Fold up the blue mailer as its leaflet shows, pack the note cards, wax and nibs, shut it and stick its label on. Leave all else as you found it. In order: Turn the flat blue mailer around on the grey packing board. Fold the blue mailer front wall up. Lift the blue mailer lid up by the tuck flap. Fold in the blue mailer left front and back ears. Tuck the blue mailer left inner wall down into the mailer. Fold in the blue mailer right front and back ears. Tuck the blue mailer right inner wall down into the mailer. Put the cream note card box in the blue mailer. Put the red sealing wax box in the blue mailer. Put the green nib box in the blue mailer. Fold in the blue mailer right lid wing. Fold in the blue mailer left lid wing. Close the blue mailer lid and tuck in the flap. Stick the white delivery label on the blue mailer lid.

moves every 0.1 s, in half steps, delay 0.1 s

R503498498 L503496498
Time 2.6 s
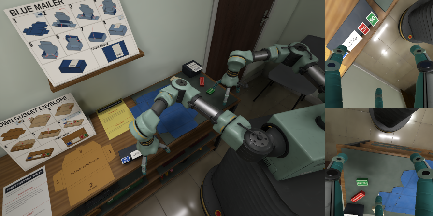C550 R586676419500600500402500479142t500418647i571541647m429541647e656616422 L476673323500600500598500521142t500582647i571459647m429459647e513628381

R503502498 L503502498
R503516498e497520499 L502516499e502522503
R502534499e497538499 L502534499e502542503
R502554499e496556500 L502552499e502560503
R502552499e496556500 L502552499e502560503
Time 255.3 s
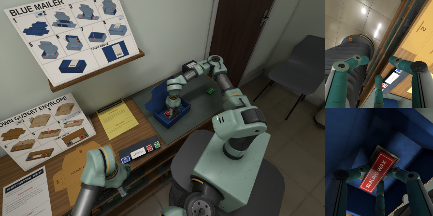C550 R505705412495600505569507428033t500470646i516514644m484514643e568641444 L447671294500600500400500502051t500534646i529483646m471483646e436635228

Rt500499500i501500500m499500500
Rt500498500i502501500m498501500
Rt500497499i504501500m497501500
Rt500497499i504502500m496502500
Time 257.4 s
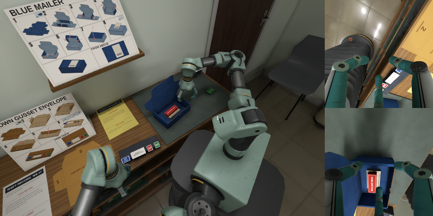C550 R528685428496600503523504403076t500454647i540523647m460523646e598635443 L447671294500600500400500502051t500534646i529483646m471483646e436635228

R619496578496578498500
R617494579497576499500
R619494578499576498500
R617494579498576497500
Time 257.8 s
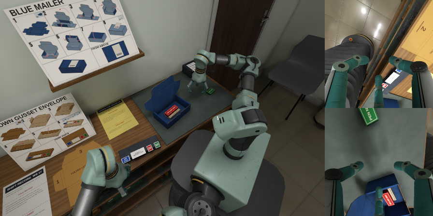C550 R549685443498600501476501403076t500454647i540523647m460523646e619642437 L447671294500600500400500502051t500534646i529483646m471483646e436635228

R619496578498578497500
R612504575498574497500
R591538561499560498500
R564570540501540497500
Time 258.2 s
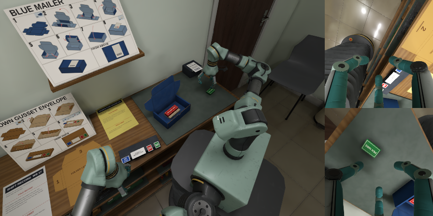C550 R570685457499600500435499424076t500454647i540523647m460523646e632649431 L447671294500600500400500502051t500534646i529483646m471483646e436635228

R533566519501520497500
R513534506502508499500
hold
hold
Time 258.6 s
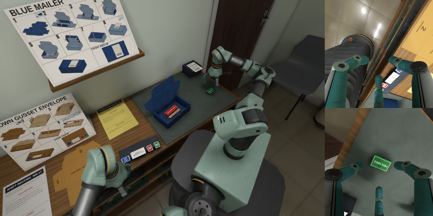C550 R578695463500600500422500438076t500454647i540523647m460523646e637653427 L448671294500600500400500502051t500534646i529483646m471483646e436635228

hold
hold
hold
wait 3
R504516500500492500500t500501500i499499500m501499501
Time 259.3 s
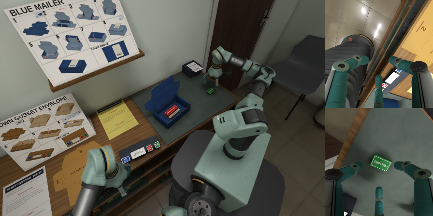C550 R578695462500600500422500438076t500454647i540523647m460523646e637653427 L447671294500600500400500502051t500534646i529483646m471483646e436635228

R507536500500486500500t500505499i494496499m506496500
R510552501500484500500t500503499i497498500m503498500
R508556502500488500500t500504499i495498499m504497499
R506556501500492500500t500509499i489494498m510494498e504514495
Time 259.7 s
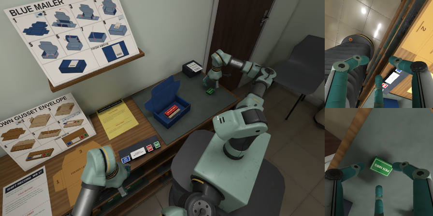C550 R579701463500600500426500432068t500457646i536520646m464521646e638654426 L447671294500600500400500502051t500534646i529483646m471483646e436635228

R503552501t500502500i497499500m503498500
R501534497t500498501i503502501m497502501
R501514497
hold
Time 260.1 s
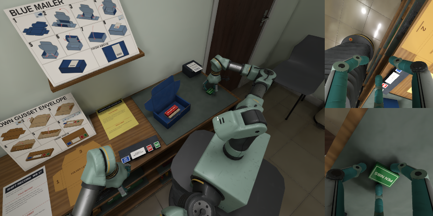C550 R579710463500600500428500430062t500459646i533519646m467519646e639656426 L447671294500600500400500502051t500534646i529483646m471483646e436635228

hold
hold
Rt500505500i497498500m504498500
Rt500512500i490494500m510494500
Rt500512500i490494500m510494500
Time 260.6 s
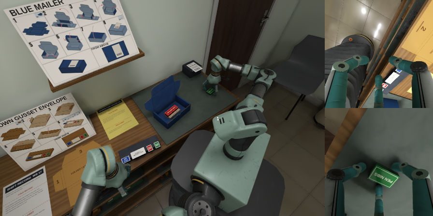C550 R579710463500600500428500430062t500461647i534520647m466520647e639656426 L447671294500600500400500502051t500534646i529483646m471483646e436635228

Rt500513500i490494500m510494500
Rt500511500i490494500m511494500
Rt500501499i497499499m503498499
Rt500504496i491495495m509495495
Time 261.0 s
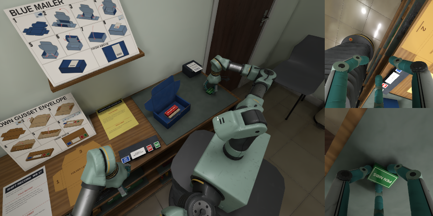C550 R579710463500600500428500430041t500474648i526515648m474515648e639656426 L447671294500600500400500502051t500534646i529483646m471483646e436635228

Rt500510494i485492492m516491492
Rt500512495i484492492m517492492
Rt500511496
Ri485493494
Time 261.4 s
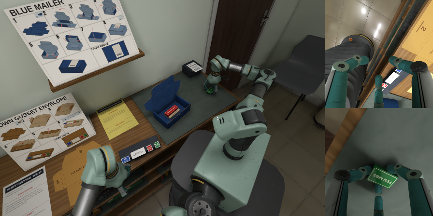C550 R579710463500600500428500430039t500474645i525513646m475514646e639656426 L447671294500600500400500502051t500534646i529483646m471483646e436635228

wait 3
R501490497
R493456493
R479420485
R448412467501500502500
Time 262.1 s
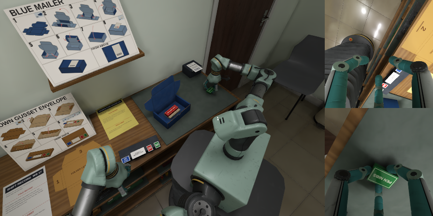C550 R579707463500600500428500431039t500474645i525513646m475514646e639656426 L447671294500600500400500502051t500534646i529483646m471483646e436635228

R418432450501500502500
R398456437504500502500
R391466434e433456540
R390472432502500503500e425450538
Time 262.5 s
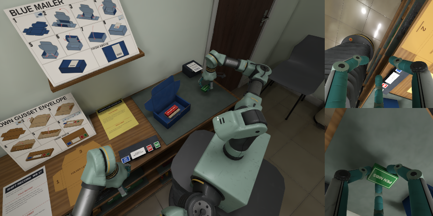C550 R565695455499600502428500431039t500474645i525513646m475514646e632651431 L447671294500600500400500502051t500534646i529483646m471483646e436635228

R390470432
R391472434502500503500
R391470434502500503500
R390472432502500503500
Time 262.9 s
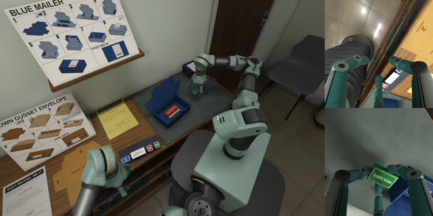C550 R545691443498600503428501431039t500474645i525513646m475514646e618642437 L447671294500600500400500502051t500534646i529483646m471483646e436635228

R391474430502500503500
R395478425e385460521
R397482421e384464515
R399484420500500504500t500510497i484494494e378468506
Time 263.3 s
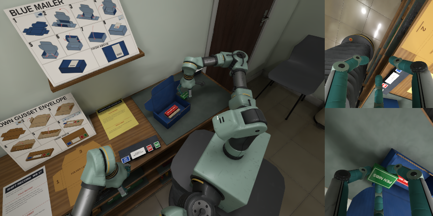C550 R526687431497600505428501431039t500474645i525513646m475514646e599635442 L447671294500600500400500502051t500534646i529483646m471483646e436635228

R400490421
R410508429
R426528440
R455528462
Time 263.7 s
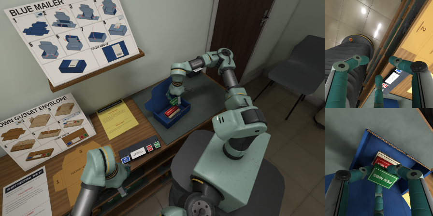C550 R509687417496600505428500431039t500474646i525514646m475514646e578630443 L447671294500600500400500502051t500534646i529483646m471483646e436635228

R481516481
hold
hold
hold
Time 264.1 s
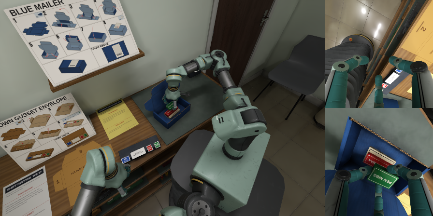C550 R504690414495600505428500431039t500474646i525514646m475514646e570632443 L447671294500600500400500502051t500534646i529483646m471483646e436635228

hold
hold
R503498501
R504498502m517494493
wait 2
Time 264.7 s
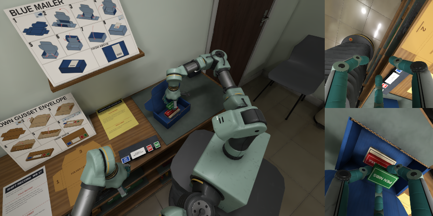C550 R505690414495600505428500431039t500474646i525514646m475514646e570632443 L447671294500600500400500502051t500534646i529483646m471483646e436635228

hold
R498524501
R498548504
R498556504
R499538503
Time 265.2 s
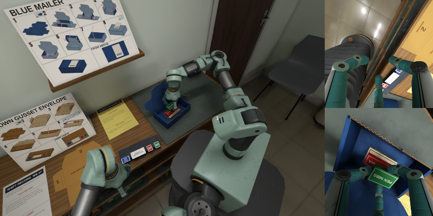C550 R504693414495600505428500431039t500475646i525514646m475514646e570634443 L447671294500600500400500502051t500534646i529483646m471483646e436635228

R502522499
R503516498
R503510498
hold
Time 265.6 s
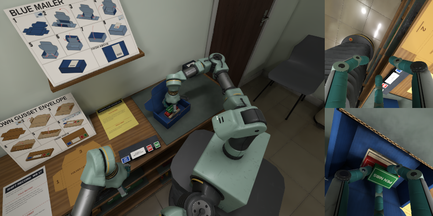C550 R504700415495600505428500431039t500475646i525514646m475514646e570638444 L447671294500600500400500502051t500534646i529483646m471483646e436635228

hold
hold
Rt500507497i487495495m513494495
Rt500502499i496498499m504498499
Rt500499500i501500500m499500500
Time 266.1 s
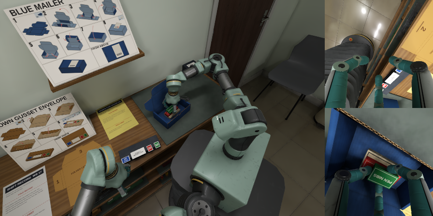C550 R504700415495600505428500431040t500474646i525514646m475515646e570638444 L447671294500600500400500502051t500534646i529483646m471483646e436635228

Rt500498500i502501500m498501500
Rt500497500i502502500m498502500
Rt500496500i503502500m497502500
Rt500489500i508505500m492505500
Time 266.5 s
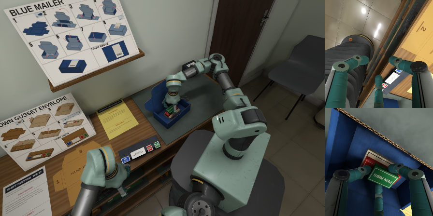C550 R504700415495600505428500431046t500471646i528516646m472516646e570638444 L447671294500600500400500502051t500534646i529483646m471483646e436635228

Rt500490500i506504500m494504500
hold
Rt500497500i502501500m498501500
hold
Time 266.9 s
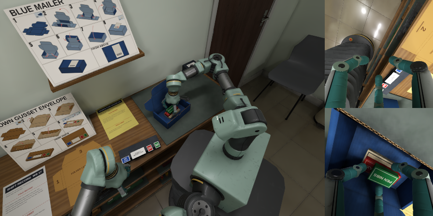C550 R504700415495600505428500431064t500460646i535520646m465520646e570638444 L447671294500600500400500502051t500534646i529483646m471483646e436635228

hold
R502490499
R504448500502496499500
R513404499502488499500
R536390496501464497500
R561408495500438496500
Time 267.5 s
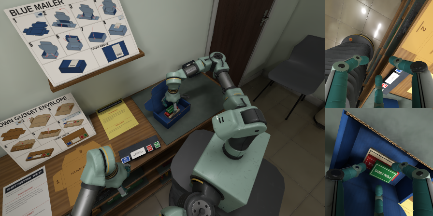C550 R504693415495600505430500429064t500460646i535520646m465520646e570634443 L447671294500600500400500502051t500534646i529483646m471483646e436635228

R578436493498418494500
R586450493498412494500e574468493
R587458495497410492500
R584458494498410494500
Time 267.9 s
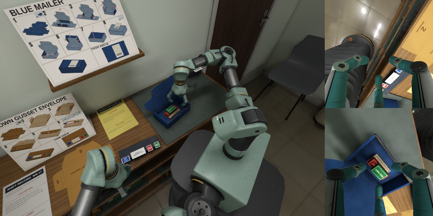C550 R516680414496600503465501406064t500460646i535520646m465520646e582626442 L447671294500600500400500502051t500534646i529483646m471483646e436635228

R584458494498410494500
R578460493497414495500
R556472495498440497500
R528486496498468497500
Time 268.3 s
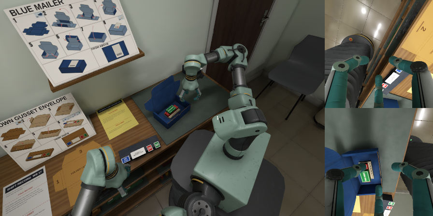C550 R531673413499600501519501402064t500460646i535520646m465520646e595624440 L447671294500600500400500502051t500534646i529483646m471483646e436635228

hold
hold
hold
hold
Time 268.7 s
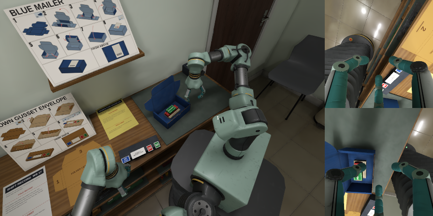C550 R534671413500600499533499405064t500460646i535520646m465520646e598624440 L447671294500600500400500502051t500534646i529483646m471483646e436635228

hold
R503498498
hold
hold
B499497497
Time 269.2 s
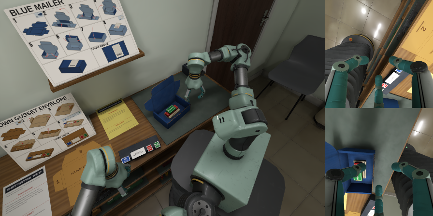C550 R534671412500600499532499405064t500460646i535520646m465520646e598624440 L447671294500600500400500502051t500534646i529483646m471483646e436635228

B496487488
R504498500 B491472475
B485457463
B481446454
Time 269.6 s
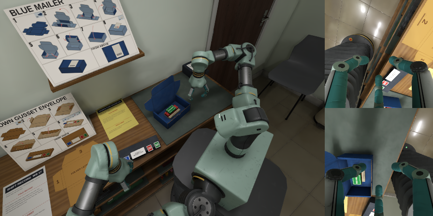C550 R543671416501600500528500404064t500460646i535520646m465520646e606624441 L451672301501600501400501506051t500534646i529483646m471483646e438635235

B479440449
B479440448
B480445451
R492494491502500499500 B483454459
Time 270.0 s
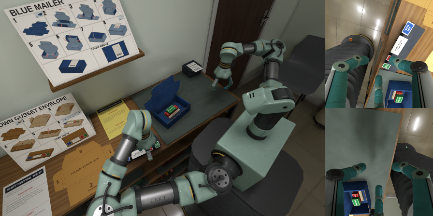C550 R582672432500600499515499401064t500460646i535520646m465520646e645624447 L475670331499600500402499520051t500534646i529483646m471483646e450634265

B488466470
B494482484
hold
hold
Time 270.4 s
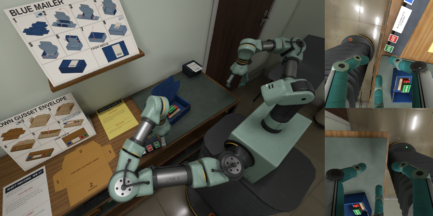C550 R602671437499600499507500400064t500460646i535520646m465520646e669623447 L488670344499600500404499527051t500534646i529483646m471483646e460635282

hold
hold
hold
hold
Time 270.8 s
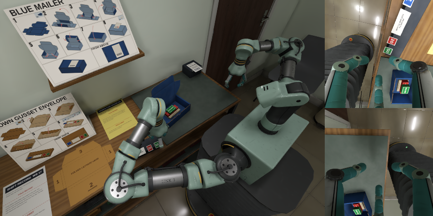C550 R600671436500600500507500400064t500460646i535520646m465520646e669623447 L486671343500600500404500527051t500534646i529483646m471483646e459635283

hold
R499498498
hold
hold
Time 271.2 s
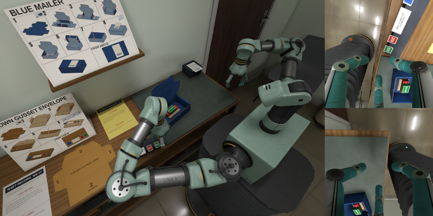C550 R601671436500600500507500400064t500460646i535520646m465520646e669624447 L487671343500600500404500527051t500534646i529483646m471483646e460635283

hold
R498498501498494501500m501500500 L503494505
R472498516494470509500t500504500i496498500m504498500 L505478542504508500500t500497499i496502499m504502499
R442498535487440518500 L507458586509514499500t500487496i483510494m517510494
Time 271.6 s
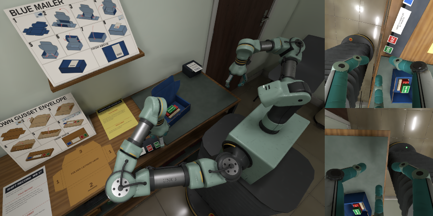C550 R600671436500600499509499400064t500460646i535520646m465520646e669624447 L487671344500600500404500527051t500534646i529483646m471483646e459635283

R418500550484418527500i496498500m504497500 L508444621513520499500t500497499i496502499m504503499
R411502557484412531500t500504500i496498500m504497500 L510440631514520500500t500487496i484509494m516509494
R411502554488412536500i496498500m504498500 L512440630514520500500t500505502i507496503m493496503
R412500552491412539500t500503500i496498500m504498500 L511440626515520502500
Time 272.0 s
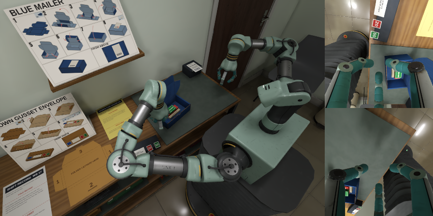C550 R586672445488598487554495416053t500466646i530517646m470517646e663625450 L487662365501600507407498538023t500522643i516491642m484491642e459629298

R411498547496412543500t500503500i496498500m504498500 L510440624514520500500t500508503
R408500545500414545500t500503500i496498500m504498500 L510440624515520502500
R399500538502416548500t500503500i496498500m504498500 L510440627514520503500
R393502533503418550500t500503500i497498500m504498500 L510440627514520503500
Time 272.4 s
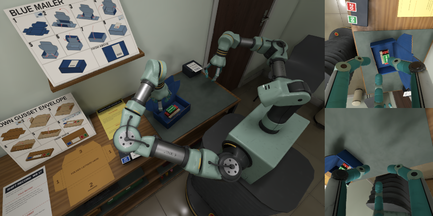C550 R569672453474593473588511455043t500469646i525515646m475515646e654629454 L489651387502599515413494548044t500530646i526485646m474485646e463622316

R386502525507420555500t500503501i497498500m504498500 L510442627514520503500
R382502523511422557500t500503501i497498500m504498500 L510440624517520504500
R380502520514424560500t500504500i497498500m504497500 L510444624517522504500
R380500520515428561500t500505500i496498500m504497500 L510454617519524504500
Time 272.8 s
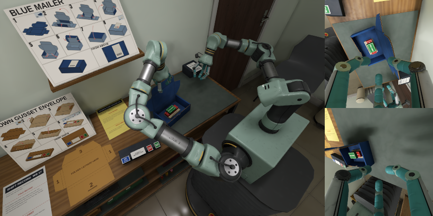C550 R548672458462583460591542501034t500473647i522512646m480512646e639634457 L491641411502597523420488558044t500531646i526485646m474485646e471614333

R374504519517432563500t500505500m504497500 L509508577520528506500
R372512515517438560500t500505500i496498500m504498500 L508560531524530508500
R370532493515458545500t500505500i496498500m504498500 L502570496518522505500
R378544469509478525500t500505500m504498500 L500538488
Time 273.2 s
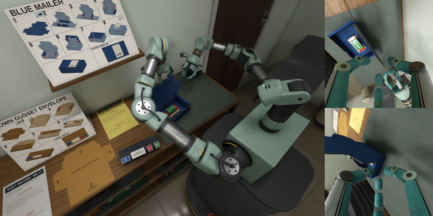C550 R526674462452571449562569538023t500480647i518510646m484509647e619640458 L492644424503594533431478569044t500531646i526485646m474485646e476616343

R416538466t500505500i496498500m504498500
R464518480t500505500i496498500m504497500
Rt500505500i496498500m504497500
Rt500505500i496498500m505497500
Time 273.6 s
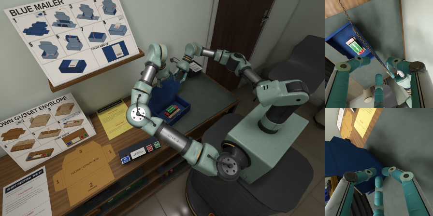C550 R512680457450569448555572543012t500486647i513508646m489506647e604646455 L492647423504593536433476570044t500531646i526485646m474485646e472621340

Rt500505500i496498500m505498500
Rt500505500i496497500m505497500
Rt500505500i496497500m504498500
R501496494t500505500i496497500 L500506496t500495500i496502500m504502500
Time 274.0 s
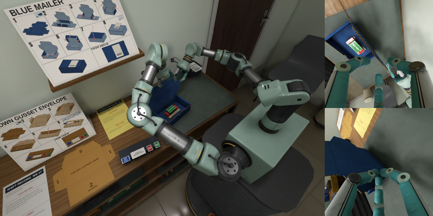C550 R512680457450569448555572543002t500492647i509505647m494504647e605646455 L492647423504593536433476570044t500531646i526485646m474485646e472621340

R502496492i495497500m503498499 L500526493
R502496492t500504498i496498498m505496497 L500546493t500495500m504502500
Rt500506497i494497497m507495496 L498558494t500495500i496502500m504502500
Ri495497497 L498556497t500496500i497502500m504502500
